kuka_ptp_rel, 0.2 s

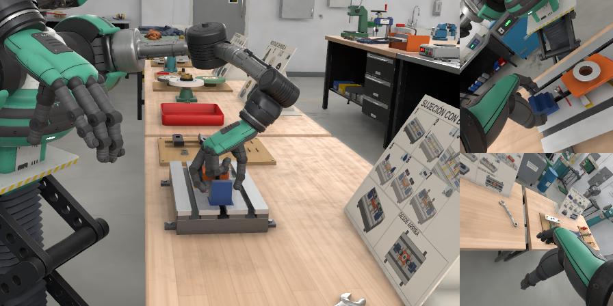R joints 115 90 -76 112 -93 83 -158, 468 -401 258, 0 1 -100, 100 0 0, 96, tips 15 -12 123, 21 106 124, 4 106 125, -13 107 122, -28 104 102. L joints 110 17 -108 67 140 -90 -106, 490 25 77, 0 1 -100, 87 50 0, 53, tips 15 -13 124, 23 -81 125, 6 -81 125, -10 -41 66, -21 -40 59. Torso joints 201. Base. Camera 880 -943 437, -34 90 -27, 93 37 4

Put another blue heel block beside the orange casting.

R: PTP_REL {A1 -0.07, A2 0.04, A3 -0.07, A4 0.07, A5 -0.04, A6 -0.09, A7 0.04}
L: PTP_REL {A1 2.48, A2 1.42, A3 0.30, A4 1.45, A5 1.54, A6 -0.87, A7 1.94}
L: GRIP(53.1)
L: SET_little({little_x -0.1, little_y 1.1, little_z 1.1})
